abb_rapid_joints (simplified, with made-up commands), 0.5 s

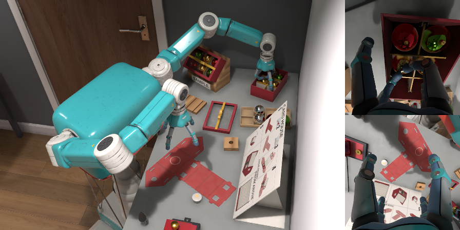R joints 120 26 -68 88 117 -98 1, 352 38 267, 0 0 -100, 0 100 0, 126, tips 0 -73 123, 72 0 123, 0 72 123, -72 0 123. L joints 84 106 -107 74 -64 71 31, 333 709 51, -1 -1 -100, 58 81 -1, 7, tips 0 10 110, 77 0 121, 0 -10 110, -76 0 122. Torso joints 340. Base. Camera 1026 -685 1341, -50 51 -70, 78 62 -9
T_ROB_R: MoveAbsJ [119.7,26.2,-67.5,87.9,116.8,-97.8,1.3], v10, fine, tool0;
T_ROB_R: g_MoveTo 126.1;
T_ROB_R: Set_thumb [0.0,-72.6,123.2];
T_ROB_R: Set_index [72.4,0.0,123.3];
T_ROB_R: Set_middle [0.0,72.4,123.3];
T_ROB_R: Set_ring [-72.4,0.0,123.3];
T_ROB_L: MoveAbsJ [84.4,106.4,-107.4,73.6,-64.4,71.0,31.0], v10, fine, tool0;
T_ROB_L: g_MoveTo 7.0;
T_ROB_L: Set_thumb [0.0,10.1,109.7];
T_ROB_L: Set_index [76.9,0.0,120.9];
T_ROB_L: Set_middle [0.0,-10.3,110.1];
T_ROB_L: Set_ring [-76.4,0.0,121.7];
Set_torso [340.0];
Set_base [0.0,0.0,0.0];

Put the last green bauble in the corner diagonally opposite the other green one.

T_ROB_L: MoveAbsJ [85.1,106.8,-106.6,73.4,-64.9,72.4,31.1], v20, fine, tool0;
T_ROB_L: g_MoveTo 8.3;
T_ROB_L: Set_thumb [0.0,11.1,110.7];
T_ROB_L: Set_index [88.9,0.0,114.9];
T_ROB_L: Set_middle [0.0,-11.3,111.1];
T_ROB_L: Set_ring [-87.3,0.0,114.7];
